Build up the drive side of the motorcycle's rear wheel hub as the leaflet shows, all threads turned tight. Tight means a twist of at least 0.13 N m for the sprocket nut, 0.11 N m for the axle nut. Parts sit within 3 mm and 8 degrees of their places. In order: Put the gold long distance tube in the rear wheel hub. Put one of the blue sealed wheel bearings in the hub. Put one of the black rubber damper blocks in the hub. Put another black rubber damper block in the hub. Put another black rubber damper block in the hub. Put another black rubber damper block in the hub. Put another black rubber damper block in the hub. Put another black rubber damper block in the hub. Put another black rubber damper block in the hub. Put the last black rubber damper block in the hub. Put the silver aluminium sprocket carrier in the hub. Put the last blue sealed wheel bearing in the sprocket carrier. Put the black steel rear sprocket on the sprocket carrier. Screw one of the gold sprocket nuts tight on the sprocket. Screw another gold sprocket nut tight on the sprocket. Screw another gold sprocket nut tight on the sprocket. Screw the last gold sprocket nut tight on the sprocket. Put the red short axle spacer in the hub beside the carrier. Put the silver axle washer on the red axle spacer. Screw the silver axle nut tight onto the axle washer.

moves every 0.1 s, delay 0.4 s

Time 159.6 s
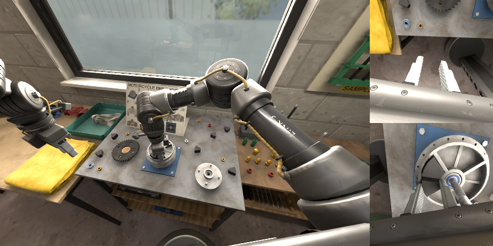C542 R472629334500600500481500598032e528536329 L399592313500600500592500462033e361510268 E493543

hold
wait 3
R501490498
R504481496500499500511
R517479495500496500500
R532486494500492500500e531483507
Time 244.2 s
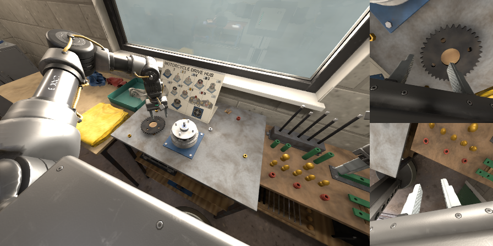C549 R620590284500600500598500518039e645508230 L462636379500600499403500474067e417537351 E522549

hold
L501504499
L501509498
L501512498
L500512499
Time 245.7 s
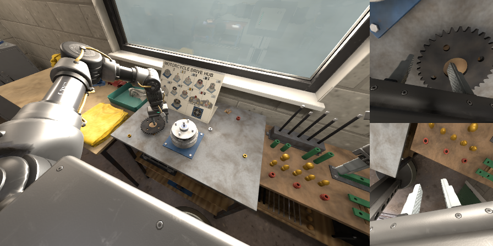C548 R619590284500600500598500518039e644508230 L463645379500600500403500475059e418542352 E522549

L500500500500500500490
L500500500500500500490
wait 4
L500496500
L500491500
L500480500500499501500
L501470499
L504457497500499501500
L506452496500498501500e500470495
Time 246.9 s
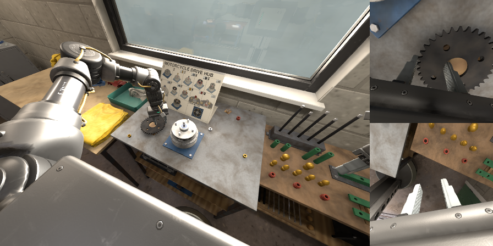C549 R619590284500600500598500518039e644508230 L463643378501600500403501475052e417542352 E522549

L512449494500498501500e504468495
L517451491500497501500e511470496
L526454487e516473497
L532460485500497501500e522475498
L539467482499497501500e529479500
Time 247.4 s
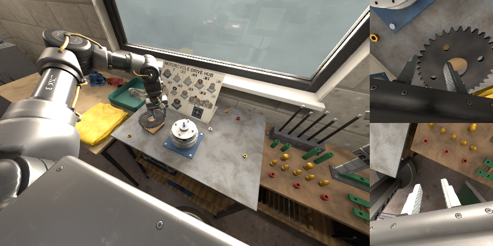C548 R619590284500600500598500518039e645508230 L465626377500600501404500472052e416531350 E522549

L543473480499497501500e534482501
L547478478500498500500e537483500
L548482477500498500500e542479497
L548486476500498501500e545481496
L547491476499498501500e546487496
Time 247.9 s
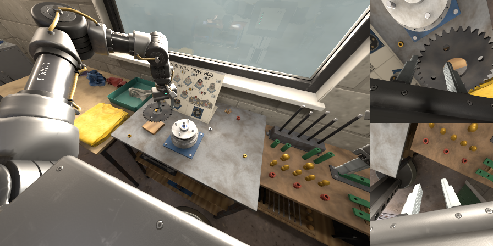C548 R619590284500600500598500518039e644508230 L481608370500600500406500467052e426520349 E522549

L544499479500498501500
L537509482500498501500
L525519488
L514525492499499500500
L503525497
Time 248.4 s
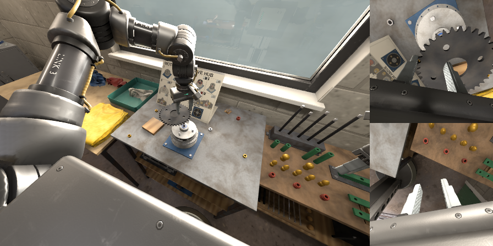C548 R619590284500600500598500518039e644508230 L506604358500600501407500463052e446513348 E522549

L498521498
L496512498
L498505498
hold
hold
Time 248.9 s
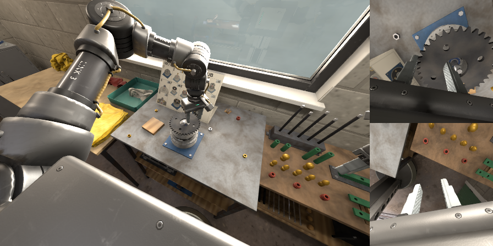C549 R619590284500600500598500518039e644508230 L511615355501600500408501461052e454521350 E522549

L500498499500500502500
hold
hold
L499497499499500501500
hold
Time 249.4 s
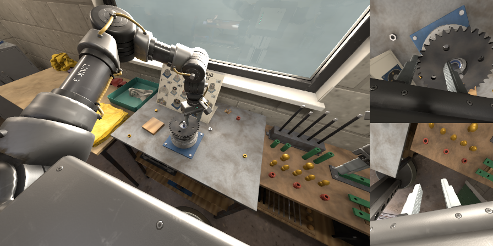C548 R619590284500600500598500518039e644508230 L511617355501600500408501461052e454523351 E522549

hold
L500499499
L500500499
L500501499
L499501499
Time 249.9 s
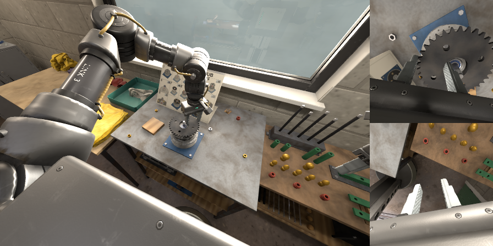C548 R619590284500600500598500518039e644508230 L511617355500600500408500461052e454523351 E522549

hold
L499500499
hold
L500500499500501500510
L500500499500501500506
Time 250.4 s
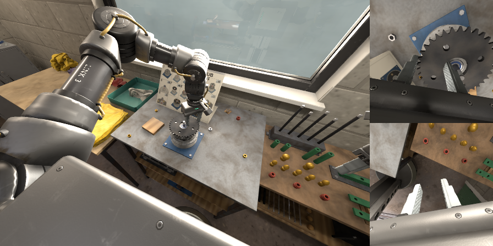C548 R619590284500600500598500518039e644508230 L511618355500600500408500461052e454524351 E522549

L500500500
L499500499
hold
hold
hold
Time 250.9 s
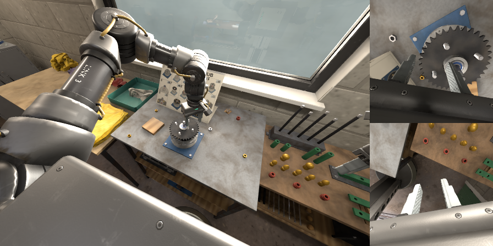C548 R619590284500600500598500518039e644508230 L511618355500600500407500462058e454524351 E522549

hold
L502489501
L503478502500499500473e501482494
L496467504500498500500
L484466505500497500500
L465480509500494500500
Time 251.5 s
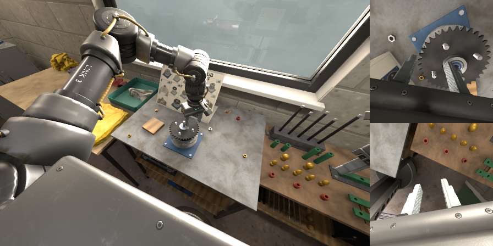C548 R619590284500600500598500518039e644508230 L511617355500600500407500462058e455523351 E522549

L451499511500491500500
L443515513500489500500
L444520513500489500500
L444522512500488500500e452513499
L445522510500488501500e453514497
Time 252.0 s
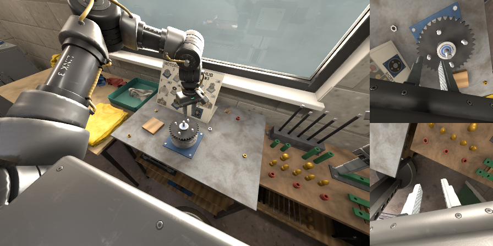C548 R619590285500600500598500518039e644508230 L500606359500600500411500455031e443516350 E522549

L444522507500488501500e453516495
L445522504500488500500e452518492
L443522501500487500500e450516488
L445522498500487500500
L445521495500487500500
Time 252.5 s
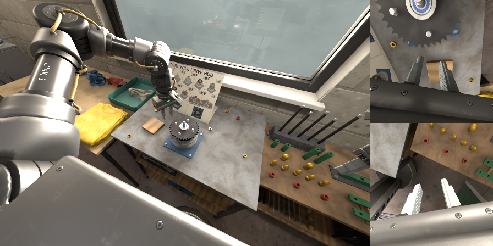C548 R619590285500600500598500518039e644508230 L473617364500600500421500438031e419523349 E522549

L446521492500488500500
L444522491500488501500
L446522490500489501500
L446523490500489500500e457525471
L450523490500490500500
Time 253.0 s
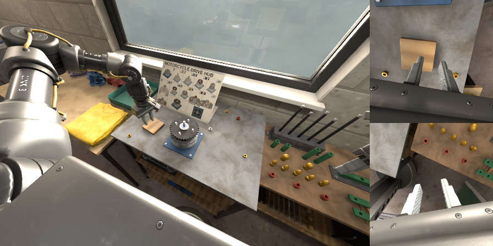C548 R619590284500600500598500518039e644508230 L443629362500600500438500421031e395533341 E522549

L460522492500493500500
L474518494501496501500
L488511497
L497504499500499500500
L501500501
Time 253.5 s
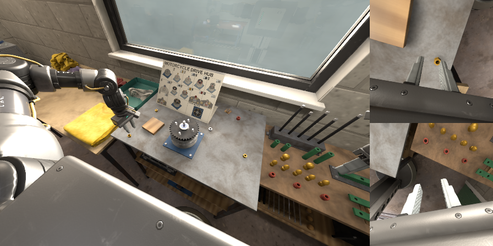C548 R620590285500600500598500518039e645508230 L420640358500600500451500413031e376543328 E522549

hold
hold
L501503499
L502506498500499500500
L502512498e501510502
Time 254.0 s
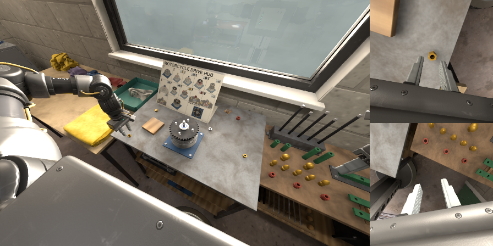C548 R619590284500600500598500518039e644508230 L418641358500600500452500412031e373545327 E522549

L501516498e502515502
L500516499
L500511500
L500506500
hold
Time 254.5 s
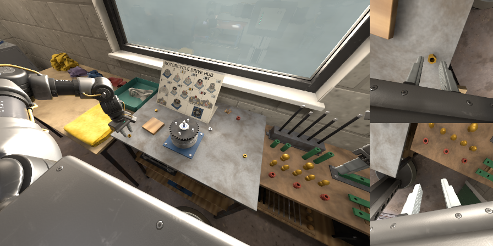C548 R619590285500600500598500518039e644508230 L418646357500600500453500412031e374548327 E522549

hold
L500500500
L500500500500500500469
hold
L500500500
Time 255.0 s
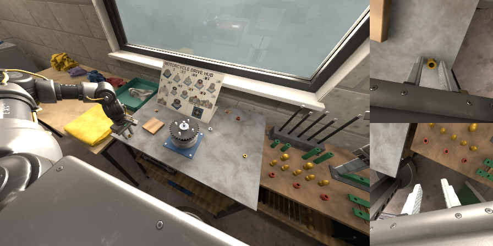C548 R619590284500600500598500518039e644508230 L418649357500600500453500412031e374550328 E522549

hold
hold
hold
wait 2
L500495500
L501489500
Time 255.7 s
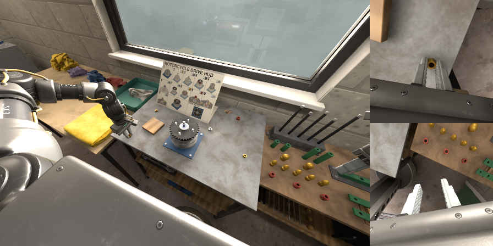C548 R619590284500600500598500518039e644508230 L418649357500600500453500412016e374550328 E522549

L509482502500497500500
L518478505500494500500
L530474509500490501500
L538472511500488501500
L546472513500486500500
L550473513500485500500e538481527
L553475512500483500500e543477527
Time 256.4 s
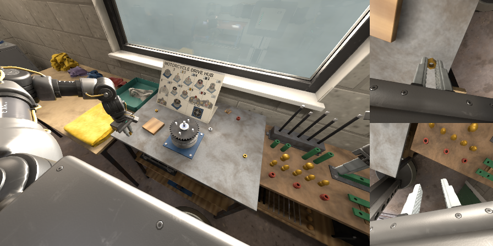C548 R620590285500600500598500518039e645508230 L423642358500600500458500409016e378547331 E522549

L554476511500482500500e548473525
L555477509500482500500e548478522
L555477506500482499500e548475517
L556476503500482499500e550475514
L555476500500482500500e550477511
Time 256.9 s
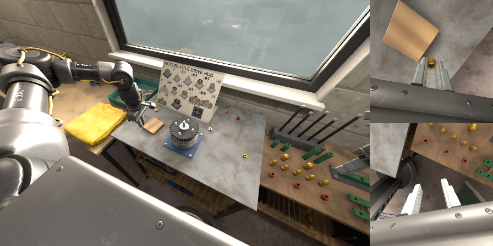C548 R619590284500600500598500518039e644508230 L449628365499600500486500401016e397537343 E522549

L555477496500482500500e548484509
L556479493500482500500e550480505
L556481492500483499500e551479502
L554485491500484500500e550484500
L548492491500486499500e544496501
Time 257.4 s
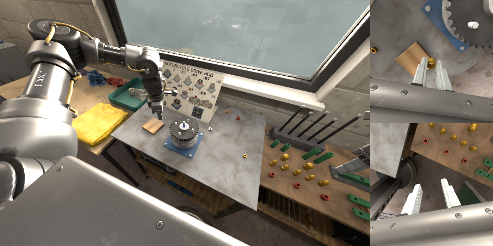C548 R619590284500600500598500518039e644508230 L473617366499600500513500401016e421526350 E522549

L540501493500489499500e537503501
L526508496500492499500
L514511497500495500500
L505510499
L501507500
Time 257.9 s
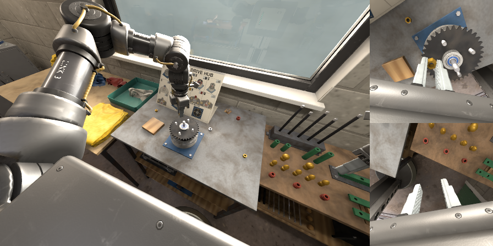C548 R619590285500600500598500518039e644508230 L499610362500600500539500408016e444520351 E522549

L500504500
hold
hold
hold
L499502500
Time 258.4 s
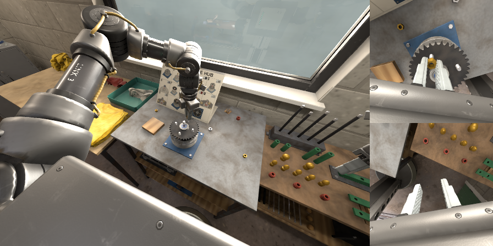C548 R619590284500600500598500518039e644508230 L505615361500600500545500411016e448523351 E522549

L499504500
L499506499
L500505500
L500505500
L500505500
L500506499
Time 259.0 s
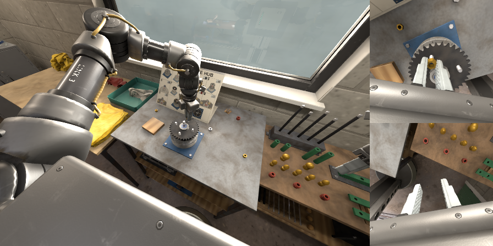C548 R619590284500600500598500518039e644508230 L505616361500600500545500410016e448524352 E522549

L500505500
L500503500
hold
hold
L500501500500523500500
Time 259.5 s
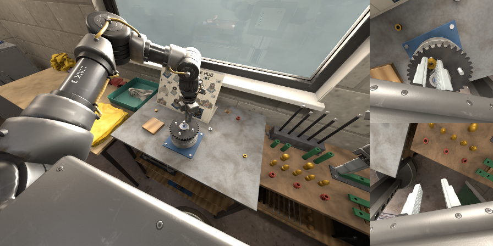C548 R619590284500600500598500518039e644508230 L505619361500600500544500410016e449526352 E522549

L500501500500546500500e503493498
L500501500500561500500
L500501500500563500500e504488496
L500501500500563500500
L500501500500562500500
L500501500500562500500e505489496
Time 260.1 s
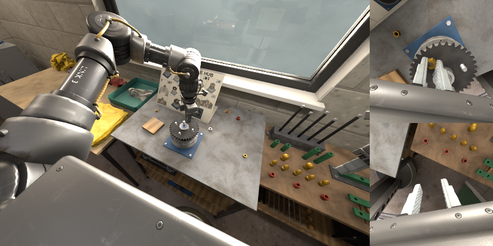C548 R619590285500600500598500518039e644508230 L505619361500600500508500400016e450524352 E522549

L500501500500562500500e503494498
L500501500500563500500
L500500501500562500500
L500500501500563500500e499500500
L500500501500562500500
